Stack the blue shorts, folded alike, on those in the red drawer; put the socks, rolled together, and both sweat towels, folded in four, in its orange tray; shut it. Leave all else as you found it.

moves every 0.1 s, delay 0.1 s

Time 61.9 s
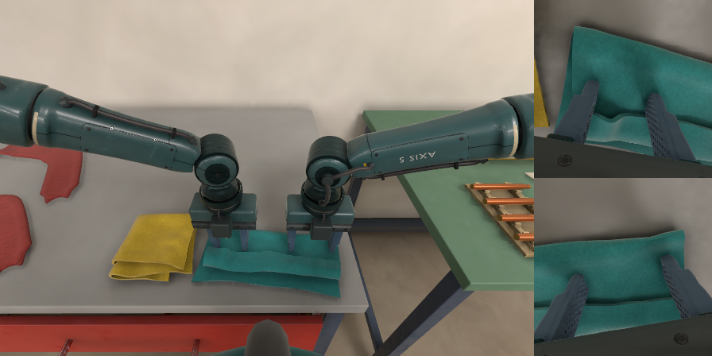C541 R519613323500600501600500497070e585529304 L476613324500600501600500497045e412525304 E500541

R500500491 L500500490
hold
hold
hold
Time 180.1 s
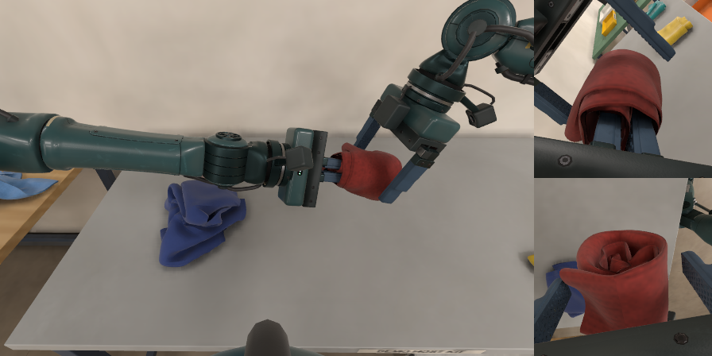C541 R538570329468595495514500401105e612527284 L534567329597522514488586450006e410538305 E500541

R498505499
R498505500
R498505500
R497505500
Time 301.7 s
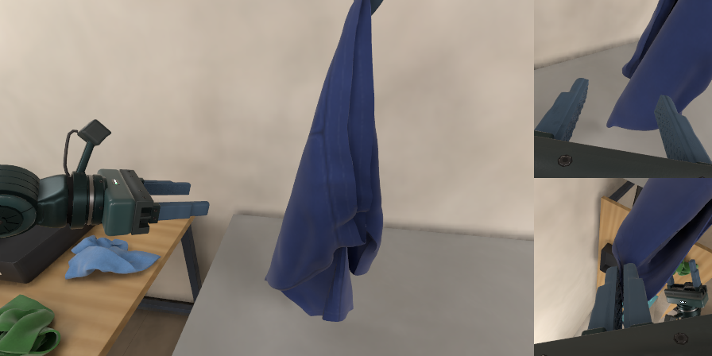C528 R527493347455579542523556420004e584495274 L467558337575535557561499420064e366546261 E509529

hold
hold
hold
hold
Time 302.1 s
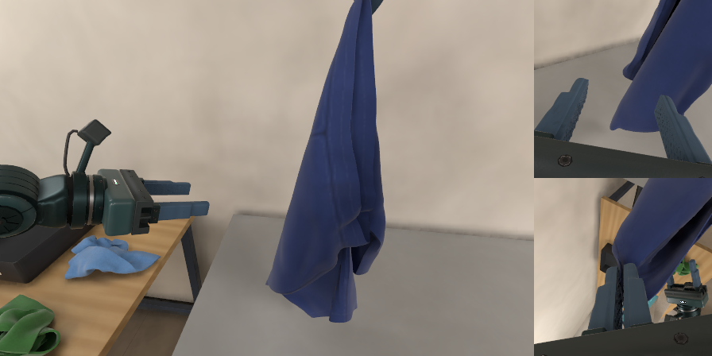C528 R527493347455579542523556420004e584495274 L467558337575535557561499420064e366546261 E509529

hold
hold
hold
hold
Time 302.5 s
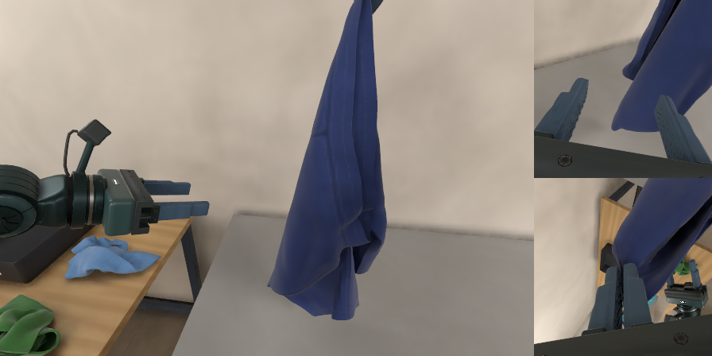C528 R527493347455579542523556420004e584495274 L467558337575535557561499420064e366546261 E509529

hold
hold
hold
hold
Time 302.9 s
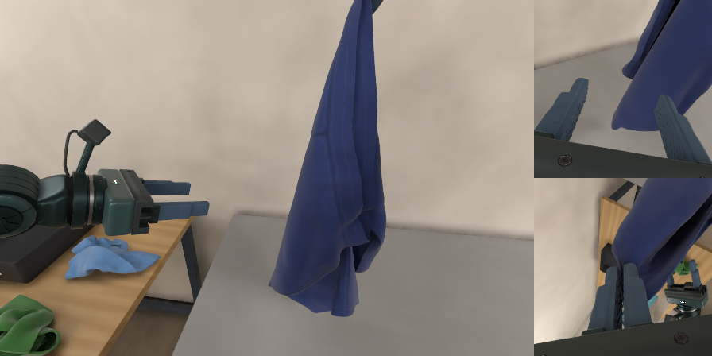C528 R527493347455579542523556420004e584495274 L467558337575535557561499420064e366546261 E509529

R503499500500506501500 L504501500501500500500
R505499500500512502500 L507502499501501499500
R506499500500513502500 L508503499501501499500
R506499500500513502500 L508503499501500499500
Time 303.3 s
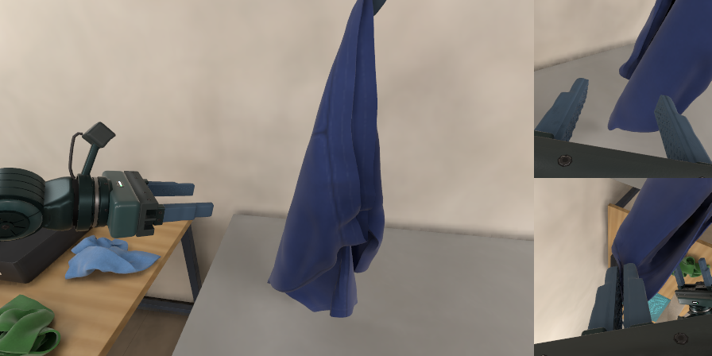C528 R529493347460578548511556418004e586494272 L469559337576533556560500420064e367546263 E509529

R506498501500514502500 L509503499501500499500
R506499500500514502500 L509503499501500499500
R506499500500513502500 L509503499501500499500
R506499500500513502500 L509503499501501499500e503499508
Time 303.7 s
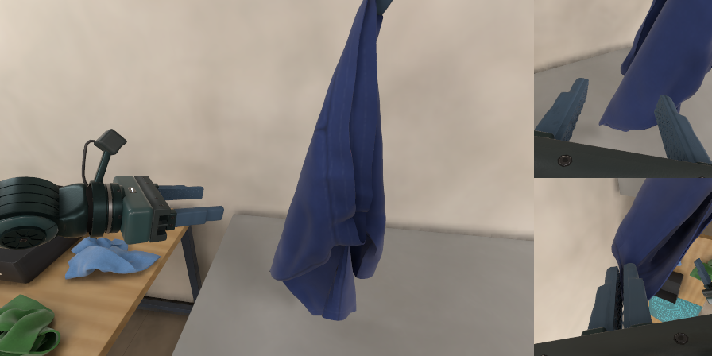C528 R531493347468577555492556417004e587492269 L474560336576531557560500420064e368547267 E509529

R505499500500514502500 L509503499501501499500e503499508
R505499500500514502500 L509502499501500499500e503500508
R506499500500513502500 L510502498501500499500e503501508
R506499500500513502500 L510502498501500498500
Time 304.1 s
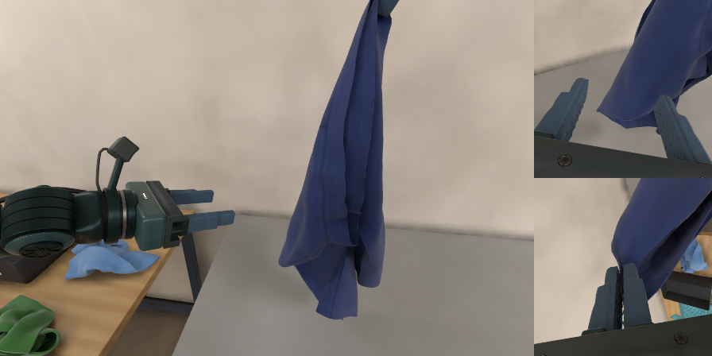C528 R534493347478577561473555421004e587490266 L478561336577529557559500420064e369547270 E509529

R506500500500513502500 L510503498
R506499500500514502500 L510503498501501499500
R506499500500514502500 L511502498
R506499500500513502500 L511502498501500499500
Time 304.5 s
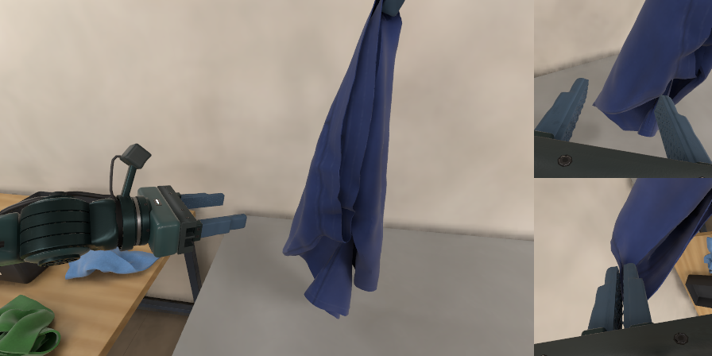C528 R537493348489576564455554428004e586488264 L482563335578527557559500419064e371548274 E509529

R506499499500513502500 L511502498501500499500
R506499499501514503500 L511501498501501499500
R506499500502514503500 L511502497501501498500
R506499500502513502500 L511502498
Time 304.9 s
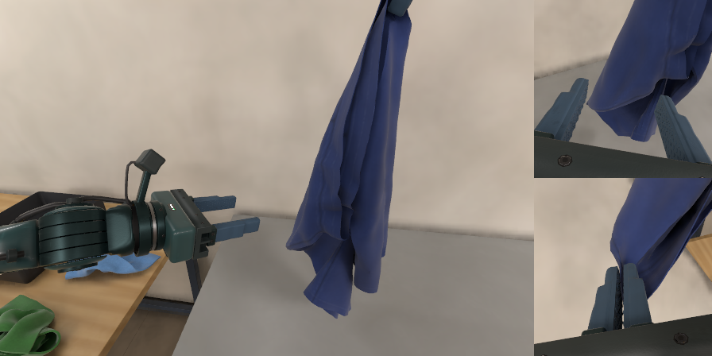C528 R540493348501575566437552442004e584486262 L488564334579524556558500419064e374551279 E509529

R506499500501513502500e493494495 L512502497
R507500500501513503500e492494495 L512502497501501499500
R507499500501513503500 L512502497501501498500
R506499500501513503500 L513501497e507505511
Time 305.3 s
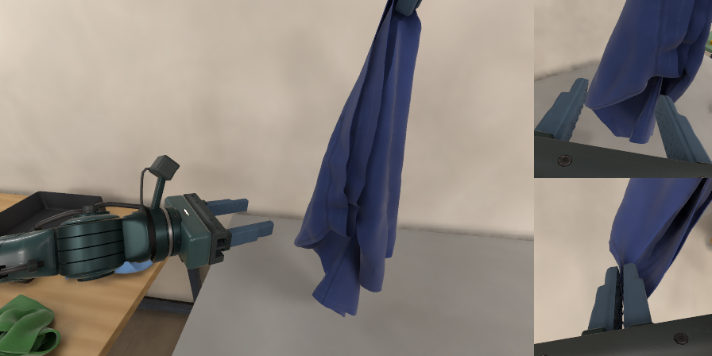C528 R542492348510575566426550454004e581483261 L493564333580522556557500418064e377555283 E509529

R506499501502514502500 L513501496501500499500e510503512
R507499501502514502500 L513502496501501499500e508507510
R506499500501513503500 L514502496e510510511
R506499500501513503500 L514501497501500499500e511508512
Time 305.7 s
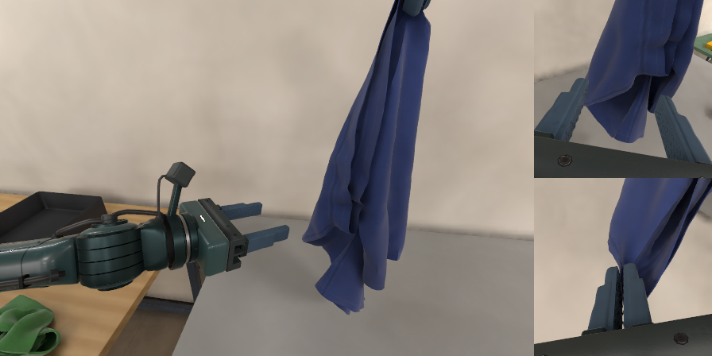C528 R545492348521574564417548472004e578482261 L499565332581521555556500417064e381558289 E509529

R506500500502513502500 L514501496501500498500e511509511
R506499500502514502500 L514502495
R507499500501514503500 L514501495501501499500
R506499500501512503500 L513501496501501499500
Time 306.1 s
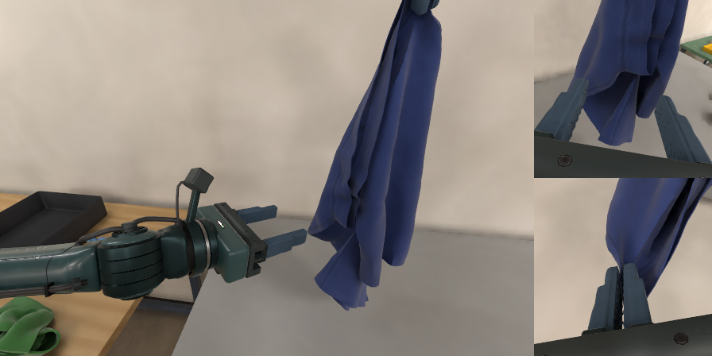C528 R548492348531574560411544491004e573481261 L505565330581518555556500417064e387561294 E509529

R504500500501507501500 L508501498
hold
hold
hold
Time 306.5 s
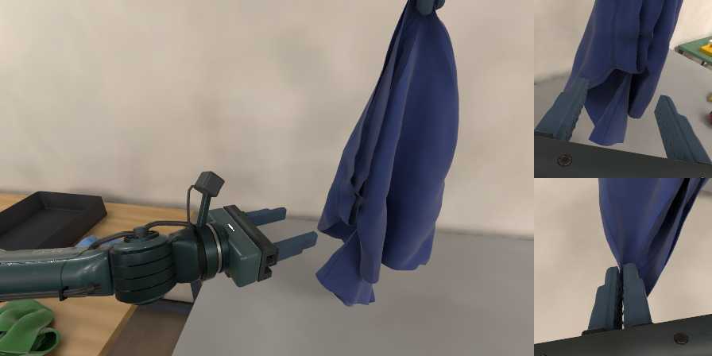C528 R549492348534574558410544497004e572481262 L507565330582518555556500417064e388563295 E509529

hold
hold
hold
hold
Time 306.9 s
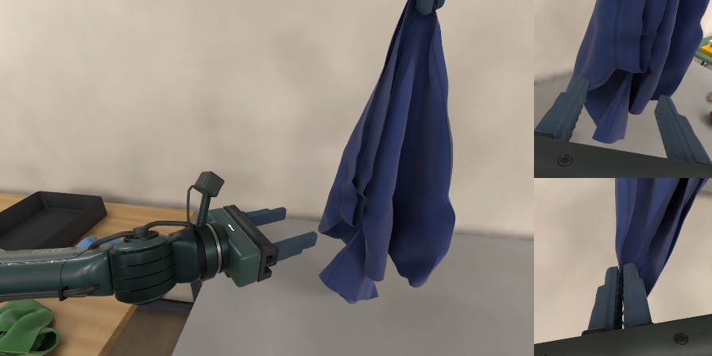C528 R549492348534574558410544497004e572481262 L507565330582518555556500417064e388562295 E509529

hold
hold
hold
hold
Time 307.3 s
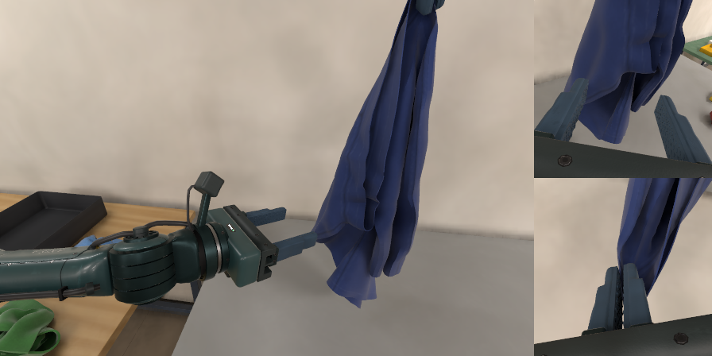C528 R549492348534574558410544497004e572481262 L507565330582518555556500417064e388562295 E509529

hold
hold
hold
hold
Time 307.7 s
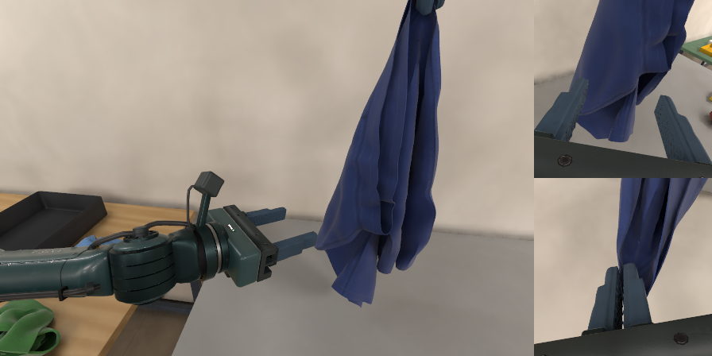C528 R549492348534574558410544497004e572481262 L507565330582518555556500417064e388562295 E509529

hold
hold
hold
hold
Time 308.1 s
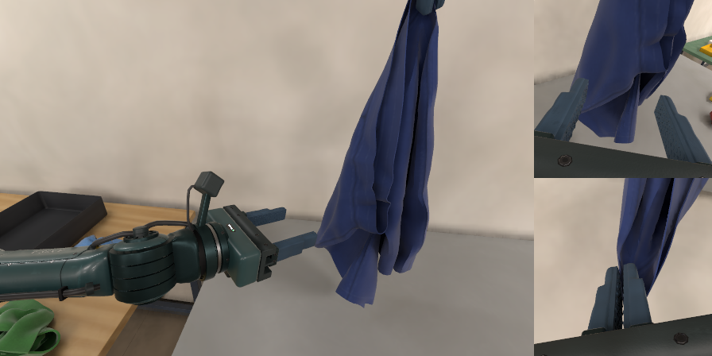C528 R549492348534574558410544497004e572481262 L507565330582518555556500417064e388562295 E509529

hold
hold
hold
hold
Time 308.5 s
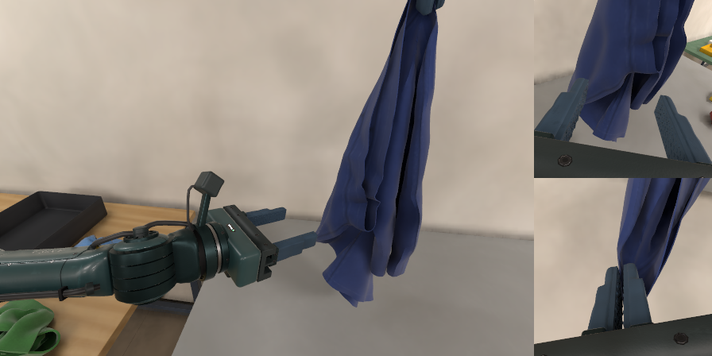C528 R549492348534574558410544497004e572481262 L507565330582518555556500417064e388562295 E509529

hold
hold
hold
hold
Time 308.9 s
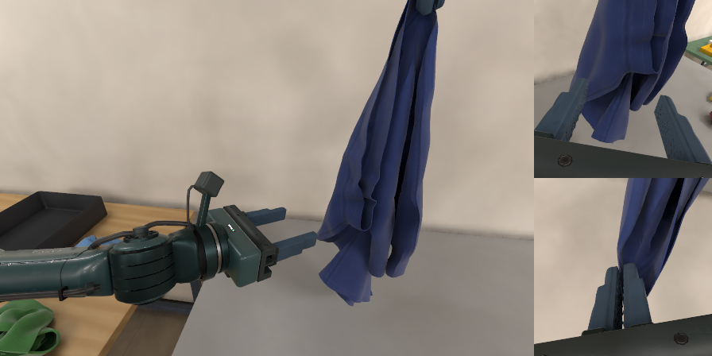C528 R549492348534574558410544497004e572481262 L507565330582518555556500417064e388562295 E509529

hold
hold
hold
hold
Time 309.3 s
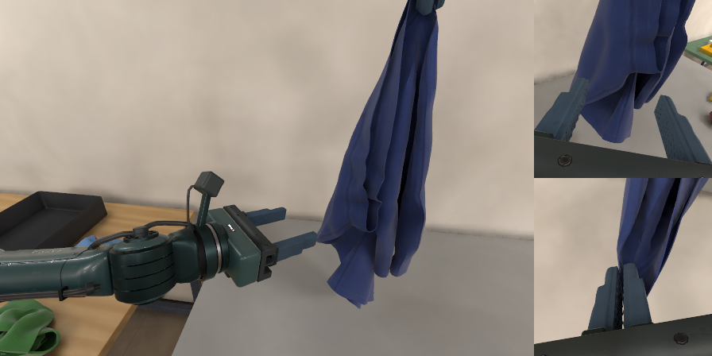C528 R549492348534574558410544497004e572481262 L507565330582518555556500417064e388562295 E509529

hold
hold
hold
hold
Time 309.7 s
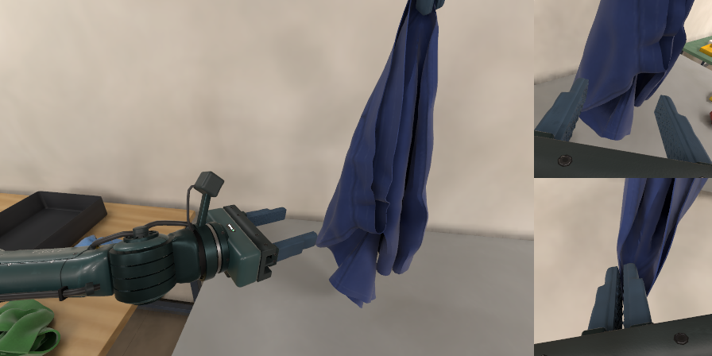C528 R549492348534574558410544497004e572481262 L507565330582518555556500417064e388562295 E509529

hold
hold
hold
hold
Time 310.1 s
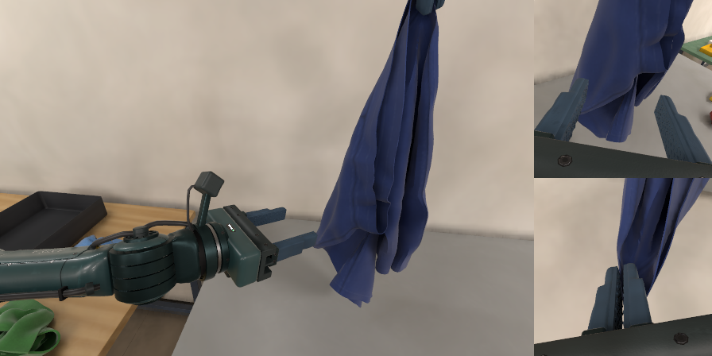C528 R549492348534574558410544497004e572481262 L507565330582518555556500417064e388562295 E509529

hold
hold
hold
hold
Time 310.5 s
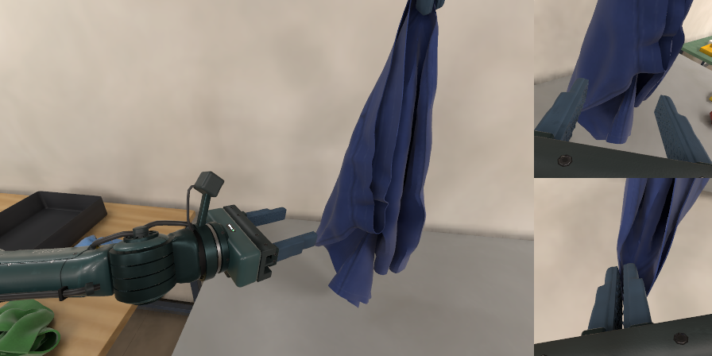C528 R549492348534574558410544497004e572481262 L507565330582518555556500417064e388562295 E509529

hold
hold
hold
hold
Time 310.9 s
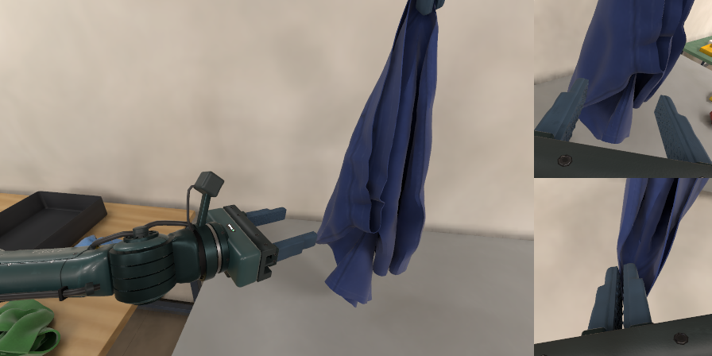C528 R549492348534574558410544497004e572481262 L507565330582518555556500417064e388562295 E509529

hold
hold
hold
hold
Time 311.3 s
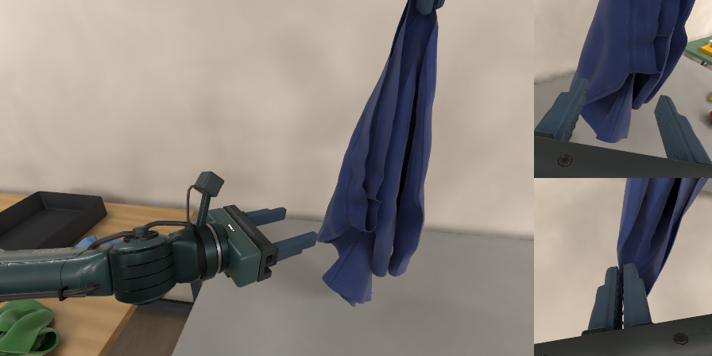C528 R549492348534574558410544497004e572481262 L507565330582518555556500417064e388562295 E509529

hold
hold
hold
hold
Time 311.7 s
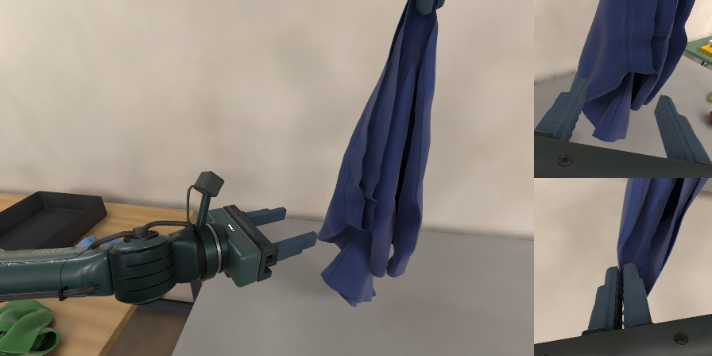C528 R549492348534574558410544497004e572481262 L507565330582518555556500417064e388562295 E509529

hold
hold
hold
hold
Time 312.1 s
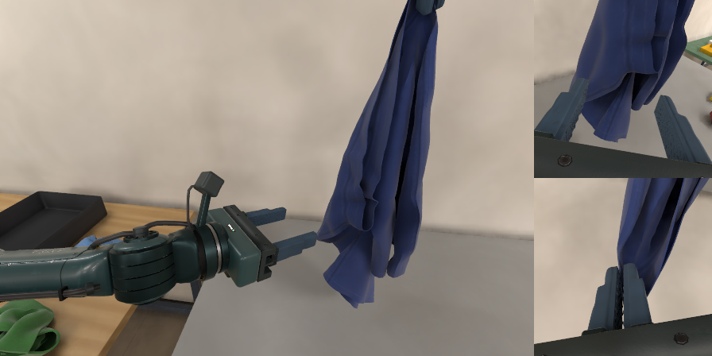C528 R549492348534574558410544497004e572481262 L507565330582518555556500417064e388562295 E509529

hold
hold
hold
hold
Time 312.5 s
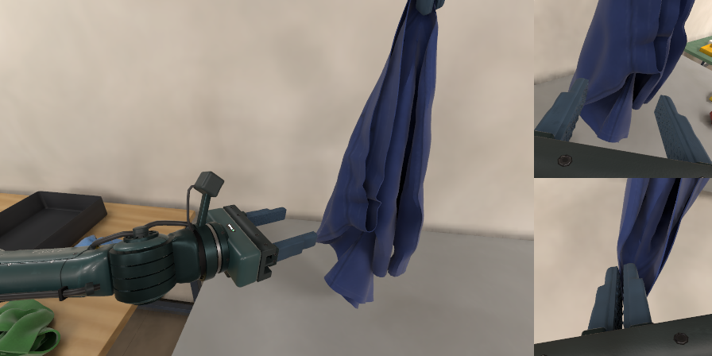C528 R549492348534574558410544497004e572481262 L507565330582518555556500417064e388562295 E509529

hold
R497502501500504500500 L501502500499496500500
R495505501501507500500 L502504500498493501500
R493507502501508500500 L501505499498492501500
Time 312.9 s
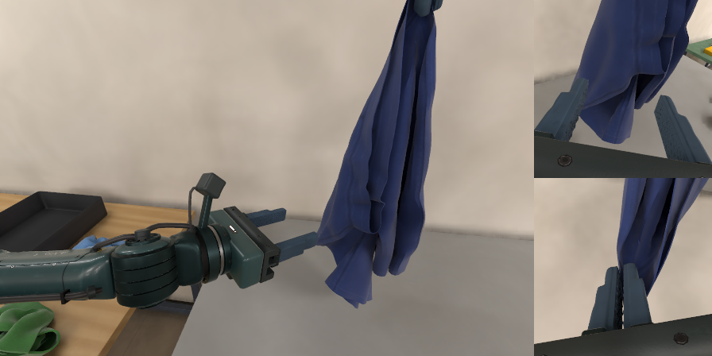C528 R548494349538574556410544503004e570481263 L508567330578519560561499421064e391564296 E509529

R494506502500508500500 L501505499499491501500
R495506501500508500500 L501505499498491502500
R494506501500508500500 L502504500498491502500
R494506501500508500500 L502504499498492502500
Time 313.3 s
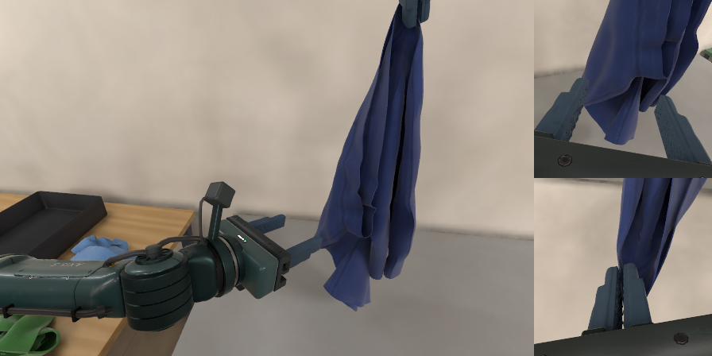C528 R545496349544574551411544513004e564481265 L508568330569522569570499429064e397568300 E509529

R494506501501508500500 L501505499498492501500
R494507501501508500500 L501505499498491501500
R494506501500508500500 L501505499498491502500
R494506502500508500500 L501505499498492502500
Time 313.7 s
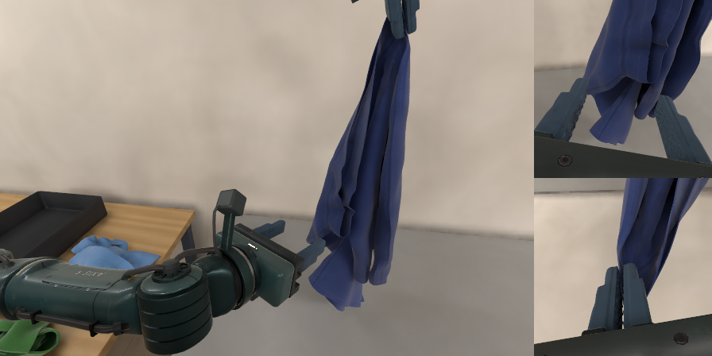C528 R543500350549574546413543524004e558483268 L509571329559526576579499439064e405572304 E509529

R494506502500508500500 L501505499498491501500
R494506501500507500500 L501505499498491501500
R494506501500508500500 L502505499498492502500e521503507
R494506501501508500500 L501504499499492502500e522502506
